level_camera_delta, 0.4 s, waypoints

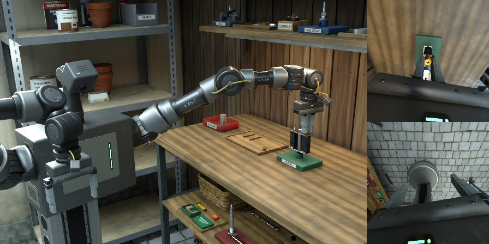R -318 523 973, 0 100 0, -76 0 -65, 110. L 466 524 1484, 0 100 0, -93 0 -37, 17. Base. Camera 679, -1 30 95, 100 4 0

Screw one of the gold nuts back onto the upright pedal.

R500500500 L500500501500561500515 B500500500
